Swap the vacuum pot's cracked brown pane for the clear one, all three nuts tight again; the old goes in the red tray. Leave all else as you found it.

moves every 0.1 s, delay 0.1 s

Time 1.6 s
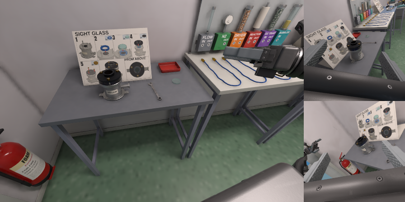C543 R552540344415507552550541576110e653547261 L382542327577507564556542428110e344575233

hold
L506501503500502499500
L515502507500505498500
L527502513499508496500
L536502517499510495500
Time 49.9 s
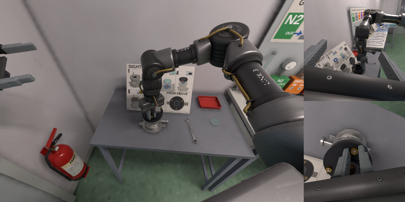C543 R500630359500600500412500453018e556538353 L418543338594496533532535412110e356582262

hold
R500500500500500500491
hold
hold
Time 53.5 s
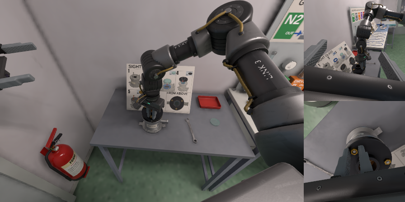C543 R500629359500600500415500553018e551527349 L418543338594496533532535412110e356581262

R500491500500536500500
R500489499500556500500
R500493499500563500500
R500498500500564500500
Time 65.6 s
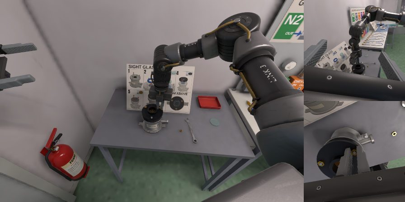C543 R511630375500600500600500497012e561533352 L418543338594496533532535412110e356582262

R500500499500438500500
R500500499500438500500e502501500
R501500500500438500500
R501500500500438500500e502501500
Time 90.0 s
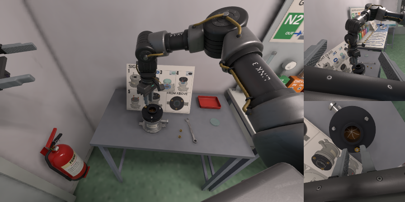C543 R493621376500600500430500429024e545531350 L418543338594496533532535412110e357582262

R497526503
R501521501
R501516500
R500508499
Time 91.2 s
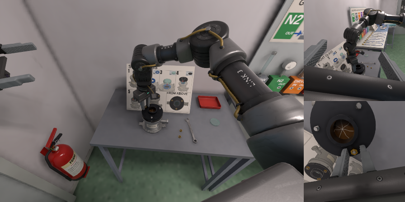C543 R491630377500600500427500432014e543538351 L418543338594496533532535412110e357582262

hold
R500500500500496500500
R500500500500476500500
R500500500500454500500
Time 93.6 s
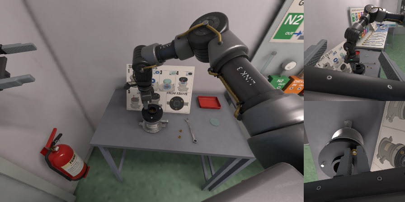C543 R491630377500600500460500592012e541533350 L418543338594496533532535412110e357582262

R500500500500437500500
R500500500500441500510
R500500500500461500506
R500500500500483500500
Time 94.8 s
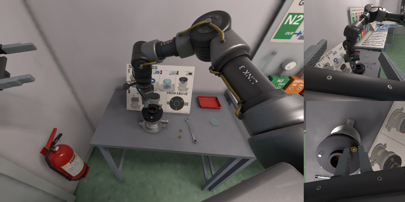C543 R491626377500600500476500597018e542533350 L418543338594496533532535412110e356582262

R500500500500565500500
R500500500500564500500
R500500500500564500500e502507502
R501501500500563500500e500500500
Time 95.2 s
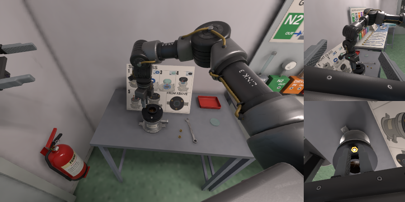C543 R491627377500600500568500573018e543538351 L418543338594496533532535412110e356582262

R500500499500564500500e500497499
R501500499500564500500e501497499
R501499499500565500500e502499500
R501499500500564500500e501499500
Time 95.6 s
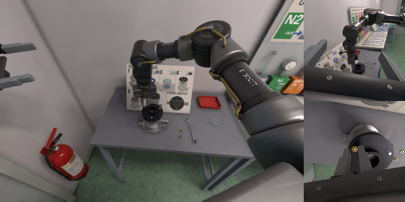C543 R491626377500600500600500507018e544537351 L418543338594496533532535412110e357581262

R500500500500565500500e500500500
R500501500500564500500e500501500
R500500500500565500500e500500500
R500500499500564500500e500500500
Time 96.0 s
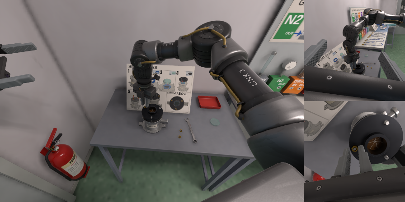C543 R491626377500600500561500420018e544537351 L418543338594496533532535412110e357582262

R500499500500565500500e500500500
R500500499500564500500e500500500
R500500500499565500500e500501500
R500500500499564500500e500498499
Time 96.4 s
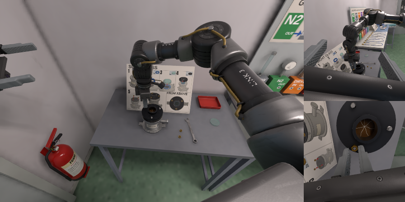C543 R491627377500600500489500401018e543538351 L418543338594496533532535412110e356582262

R500500500500565500500e501500500
R500501500500560500500e501499500
R501507499500540500500
R501512500500517500500
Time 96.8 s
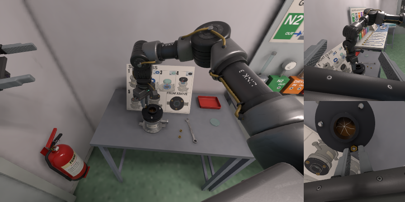C543 R491628377500600500422500438018e543538352 L418543338594496533532535412110e356582262

R500510500
hold
hold
hold
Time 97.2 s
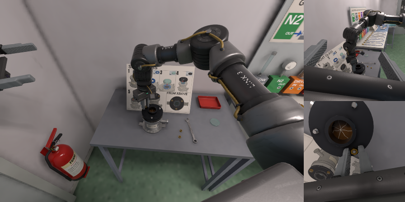C543 R491630377500600500421500438018e543540352 L418543338594496533532535412110e356582262

R500500500500500500492
R500500500
hold
hold
hold
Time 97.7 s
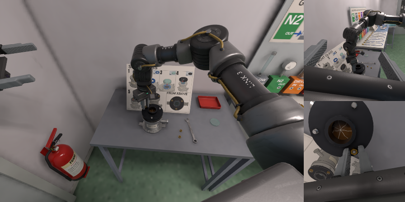C543 R491630377500600500421500438014e543540352 L418543338594496533532535412110e356582262

hold
R500500499500496500500
R500500499500475500500
R500500500500452500500e498489497
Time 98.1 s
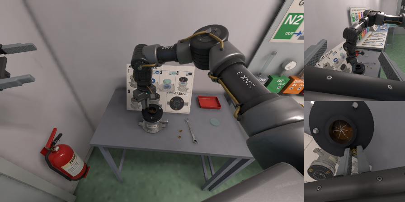C543 R491630377500600500429500430012e543539352 L418543338594496533532535412110e356582262

R500500500500438500500
R500500500500435500500e495484495
R500500500500435500500
R500500500500434500500e497491497
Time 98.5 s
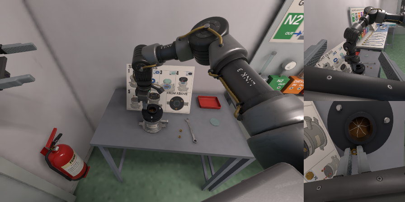C543 R491630377500600500507500400012e541534350 L418543338594496533532535412110e356582262

R500500500501435500500e500499500
R500500500501434500500e502502501
R500500500500434500500
R500500500500435500500e500500500
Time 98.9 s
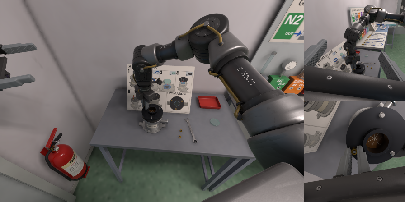C543 R491630377500600500582500442012e540533350 L418543338594496533532535412110e356582262

R500500501500435500500e501500500
R500500501500435500500e501500500
R500500501501435500500e500500500
R500500501501435500500e501500500
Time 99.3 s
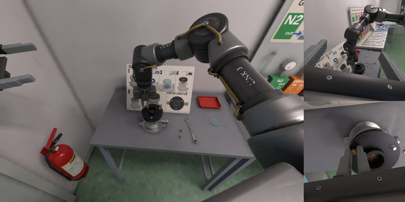C543 R491630377500600500593500537012e540533350 L418543338594496533532535412110e356582262

R500499501500434500500e501500500
R500499501500434500500e501500500
R499499500500435500500e502500500
R499499500500434501500
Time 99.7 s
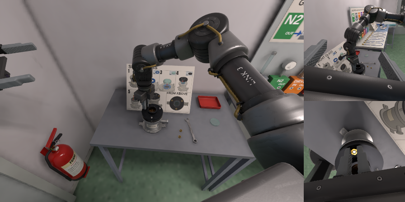C543 R491630377500600500540500592012e541533350 L418543338594496533532535412110e356582262

R499499500500434501500e500499500
R499499500500435500500e501500500
R499499500500435500500e501500500
R499499500500439500506e501500500
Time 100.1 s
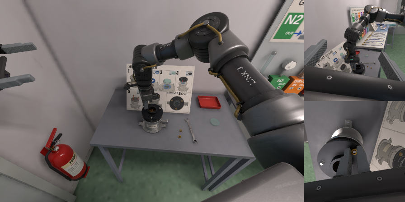C543 R491630377500600500454500589012e540532349 L418543338594496533532535412110e356582262

R499499500500459500500
R500500500500482500500
hold
R500499499500503500500
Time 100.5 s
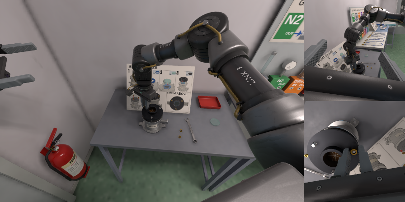C543 R491630377500600500425500567018e541532350 L418543338594496533532535412110e357582262

R499494500500517501500
R499489501500534501500
R500490501500551500500
R500495500500560500500
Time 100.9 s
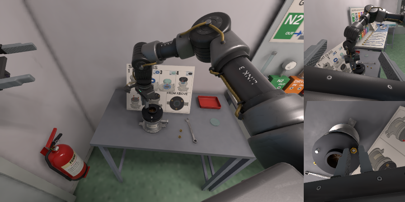C543 R491627377499600500457500590018e542533350 L418543338594496533532535412110e356582262

R500499500500565500500
R500501500500565500500e502510503
R500500500499566500500
R500500499500565500500e500501500
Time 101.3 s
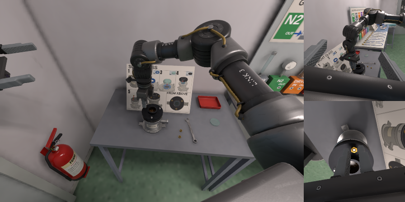C543 R491627377500600500543500590018e543538351 L418543338594496533532535412110e356582262

R501500499500566500500e501500500
R501499499500565500500e500496499
R501500499500566500500e501500500
R501500500500565500500e500500500
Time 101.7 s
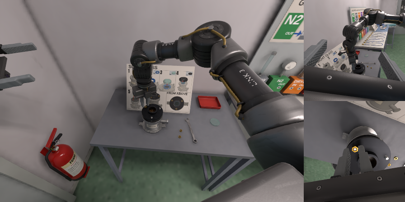C543 R491626377500600500597500524018e543537351 L418543338594496533532535412110e356582262

R500500500500566500500e500501500
R500500500500567500500e500500500
R500500499500567500500e500500500
R500500500500566500500e500500500
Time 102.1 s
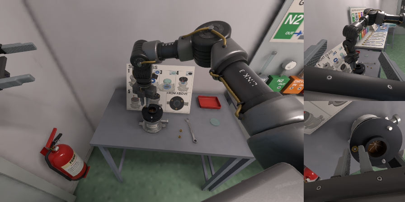C543 R491626377500600500579500438018e543537351 L418543338594496533532535412110e356582262

R501500500499565500500e501501500
R500500500499564500500e500497499
R500500500500558500500
R500500500500548500500e500500500
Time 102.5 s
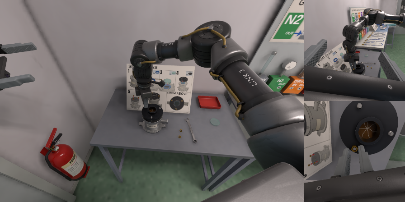C543 R491627377500600500498500400018e543537351 L418543338594496533532535412110e356582262

R501506499500530500500e500501500
R501511500500513500500e499501500
R500510500
hold
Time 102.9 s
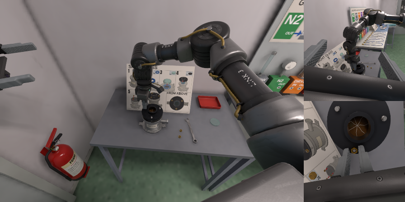C543 R491630377500600500479500402018e543538351 L418543338594496533532535412110e356582262

hold
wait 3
R500500500500500500491
hold
hold
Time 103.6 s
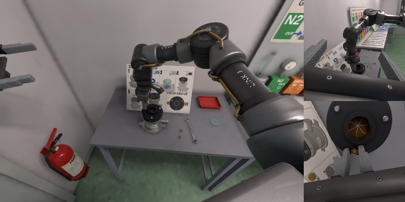C543 R491630377500600500479500402016e543538351 L418543338594496533532535412110e356582262

hold
R501500500500487500500
R501500500500465500500
R501500500500447500500
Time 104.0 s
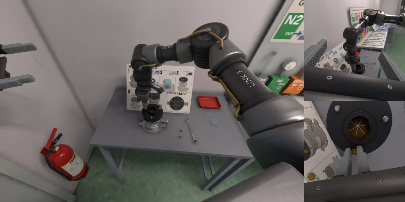C543 R491630377500600500498500400012e543538351 L418543338594496533532535412110e357582262

R501500500500439500500
R501500500500438500500e495485495
R501500500500439500500e497491497
R500500500501439500500e499497499
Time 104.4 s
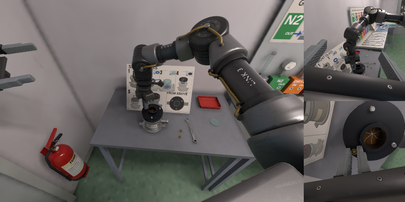C543 R491630377500600500573500431012e541533350 L418543338594496533532535412110e356582262

R500499501501439500500
R500499501500438500500e500500500
R500499501500438500500
R500499501500438500500e501500500
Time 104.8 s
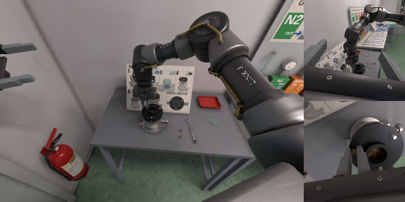C543 R491630377500600500600500497012e541533350 L418543338594496533532535412110e356582262

R500499501501438500500e501500500
R500499501501438500500e502502501
R500499501500438500500
R499499501500439500500e500500500
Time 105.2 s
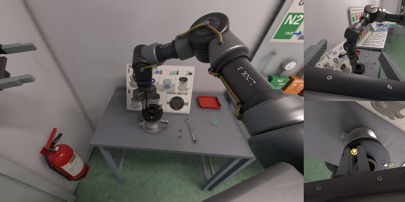C543 R491630377500600500569500573012e541533350 L418543338594496533532535412110e356582262

R499499500500439500500
R499499500500439501500e501500500
R499499500500438501500e501500500
R499499500500438501500e502502501
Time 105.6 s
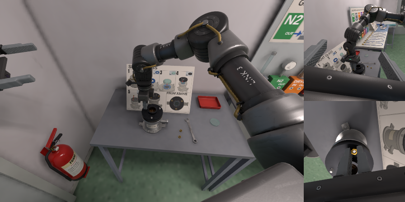C543 R491630377500600500493500600012e541532350 L418543338594496533532535412110e356582262

R499499500500438500500e501500500
R499499500500450500506
R499499500500473500500
R500500499
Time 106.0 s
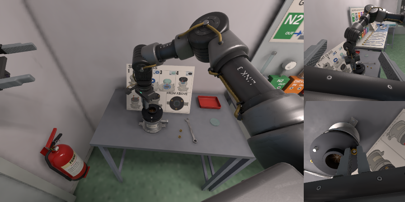C543 R491629377500600500427500569018e540532349 L418543338594496533532535412110e356582262

hold
R501497500500509500500
R500491501500526500500
R499489501500543500500
